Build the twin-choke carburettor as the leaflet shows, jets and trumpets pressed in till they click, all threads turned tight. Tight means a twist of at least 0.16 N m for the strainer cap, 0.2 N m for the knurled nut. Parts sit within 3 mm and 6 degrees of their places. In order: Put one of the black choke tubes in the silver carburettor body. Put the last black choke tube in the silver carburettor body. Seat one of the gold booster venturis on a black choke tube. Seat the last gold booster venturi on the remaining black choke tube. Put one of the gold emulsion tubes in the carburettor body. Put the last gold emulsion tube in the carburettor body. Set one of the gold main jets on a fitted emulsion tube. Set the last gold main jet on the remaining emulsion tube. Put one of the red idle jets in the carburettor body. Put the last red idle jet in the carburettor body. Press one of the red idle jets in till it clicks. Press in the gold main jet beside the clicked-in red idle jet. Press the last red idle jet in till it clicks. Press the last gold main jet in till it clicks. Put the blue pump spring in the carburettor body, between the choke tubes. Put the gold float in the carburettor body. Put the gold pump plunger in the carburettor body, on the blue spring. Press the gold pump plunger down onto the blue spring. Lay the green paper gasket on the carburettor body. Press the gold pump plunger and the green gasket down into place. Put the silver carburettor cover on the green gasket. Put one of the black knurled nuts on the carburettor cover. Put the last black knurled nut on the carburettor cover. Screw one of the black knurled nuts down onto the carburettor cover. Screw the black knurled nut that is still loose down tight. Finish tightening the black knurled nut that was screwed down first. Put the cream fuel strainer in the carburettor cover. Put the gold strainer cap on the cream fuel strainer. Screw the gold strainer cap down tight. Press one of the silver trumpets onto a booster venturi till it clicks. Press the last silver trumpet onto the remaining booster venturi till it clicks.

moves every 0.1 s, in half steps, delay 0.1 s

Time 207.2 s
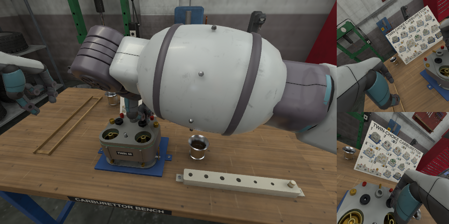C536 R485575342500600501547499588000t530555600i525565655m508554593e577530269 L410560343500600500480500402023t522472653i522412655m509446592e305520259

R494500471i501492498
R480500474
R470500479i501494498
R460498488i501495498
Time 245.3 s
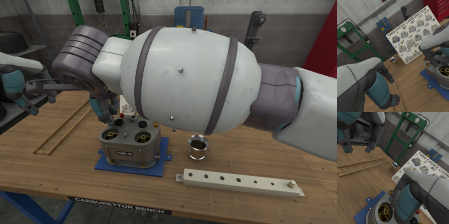C536 R458575339500600501479499598000t529555600i526561654m508554593e572533273 L410560342501600500481500402023t522472653i523411655m509446592e305520259

R509502529i500499500
R508502539i499504502
R521500537i499506503
R534500531i499507503
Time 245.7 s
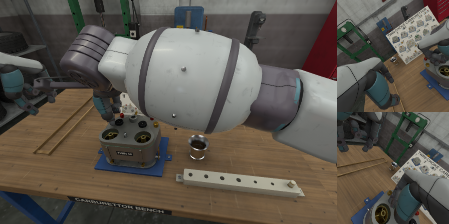C536 R459575344500600500479500598000t529554600i526557653m508554593e572534273 L410560342501600500481500402023t522472653i523411655m509446592e305520258

R530502527500500500500
R508500521
R473500500i500499500
R450500474e477488514
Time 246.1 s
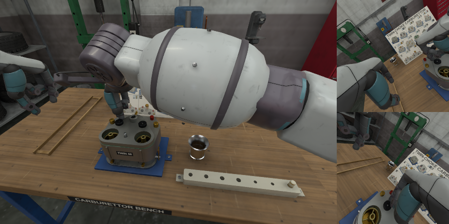C536 R463575349499600500479500598000t529555600i526560654m508554593e573535272 L411560342500600500480500402023t522472653i522411655m509446592e305520259

R470500452
R502498443
R519500469
R517502505
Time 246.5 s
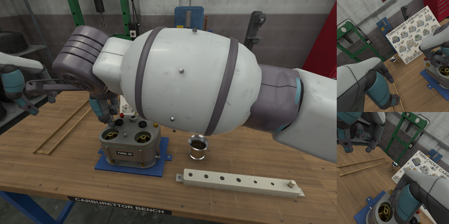C536 R458575339500600501479499598000t529555600i526561654m508554593e572534273 L410560342501600500480500402023t522472653i522411655m509446592e305520258

R507502531
R508500539
R521498537
R534500531i498506502e514496491
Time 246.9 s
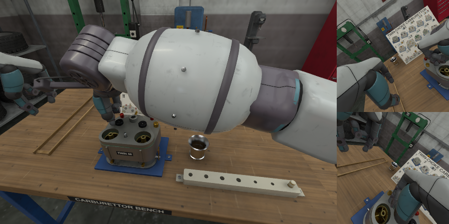C536 R459575344500600500479500598000t529555600i527556652m508554593e572535273 L410560342501600500481500402023t522472653i522411655m509446592e305520258

R530502527
R510500522i500499500
R473500500i500499500
R452500476
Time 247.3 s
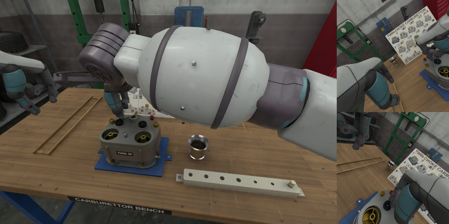C536 R463575349499600500479500598000t529555600i525562654m508554593e573534272 L411560342500600500480500402023t522472653i522411655m509446592e305520259

R470500452
R502500443e520492486
R519498469i500499500
R517502502
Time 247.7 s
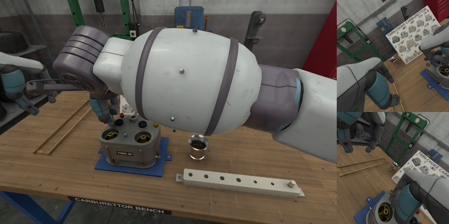C536 R458575339500600501479499598000t529555600i526561654m508554593e572534273 L410560342501600500480500402023t522472653i522411655m509446592e305520258

R506502529
R508502542
R522500538
R534500531
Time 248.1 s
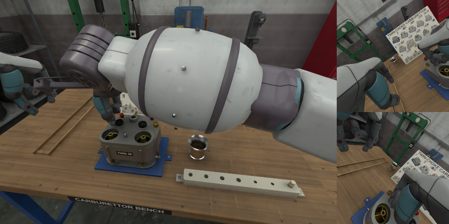C536 R459575343500600500478500598000t529553600i527553651m508554593e572534273 L410560342501600500481500402023t522472653i522411655m509446592e305520258

R533500535
R526498540
R503500521i498508503
R465502479e477494514
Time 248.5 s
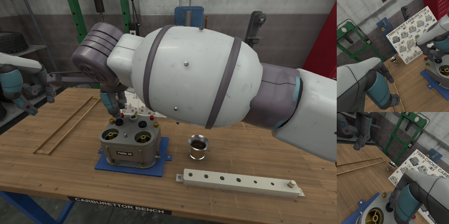C536 R462575349500600500480500598000t529554600i526559653m508554593e572535273 L410560342501600500480500402023t522472653i522411655m509446592e305520258

R470498449i500501500e496492502
R495496439i500498500e520492486
R515498468
R517502505
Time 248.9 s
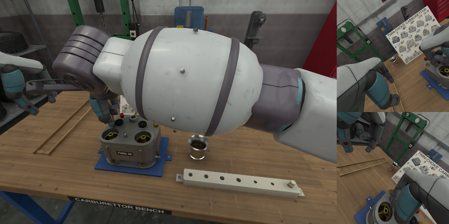C536 R458575339500600501479499598000t530555600i526561654m508554593e572534272 L410560342501600500480500402023t522472653i522411655m509446592e305520259

R509502532
R509502541
R522500538
R534500533
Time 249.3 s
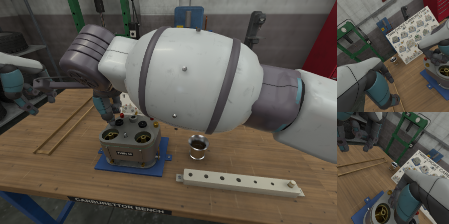C536 R459575343500600500478500598000t529553600i527551650m508554593e572534273 L410560342501600500481500402023t522472653i522411655m509446592e305520258

R535500539i498511504
R527498545i498513505
R504498528t501502499i497516506e489490506
R483502495t501502499i497515505e484488509
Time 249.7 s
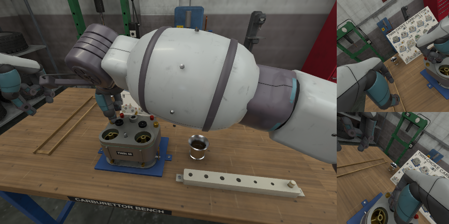C536 R461575348500600501479499598000t529553600i526559653m508554593e571536273 L409560342501600500481500402023t522472653i522411655m509446592e305520258

R477502453t500501499i499502501e496494502
R498496439i500497499e520494486
R512494465e520498486
R516502503e507502495
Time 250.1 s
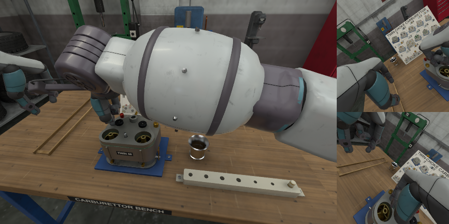C536 R459575339500600501479499598000t529554600i525562654m508554593e572533272 L410560342501600500480500402023t522472653i523411655m509446592e306520259

R509504532i500499500
R509504541
R521502537
R534500533i499508503
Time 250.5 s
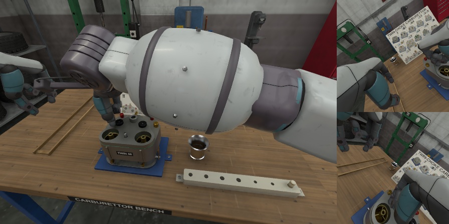C536 R459576343500600500478500598000t529553600i528548649m508554593e572534272 L410560342500600500481500402023t522472653i523411655m509446592e305520258

R535498539i498511505
R531496546t501502499i497514506
R529496542i497518508
Rt501502499i496521509
